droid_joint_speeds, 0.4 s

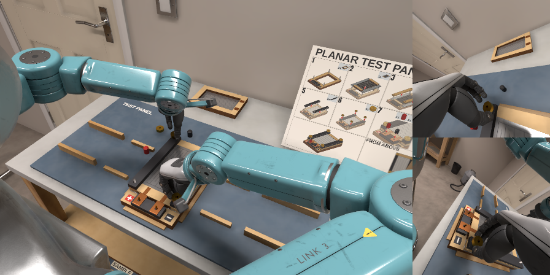R joints 112 44 -113 129 77 -37 18, 389 -69 70, 0 0 -100, 31 95 0, 16, tips 13 32 123, 24 63 125, 7 62 124. L joints 99 6 -95 79 59 -103 117, 572 55 85, 0 0 -100, -68 -73 0, 31, tips 15 -24 124, 24 -70 126, 7 -70 126. Torso joints 267. Base. Camera 64 -313 614, 66 35 -67, 47 -88 0

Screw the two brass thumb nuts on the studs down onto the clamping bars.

[-0.29, -0.25, 0.31, 0.42, -1.14, -1.31, 2.41, 0.99, 0.000, 0.000, 0.000, 0.000, 0.000, 0.000, 0.000, 0.000, 0.000, -0.01, -0.50, -0.08, -1.04, 0.40, -0.34, 0.74, 0.67, 0.000, 0.000, 0.000, 0.000, 0.000, 0.000, 0.000, 0.000, 0.000, -0.001, 0.000, 0.000, 0.000]
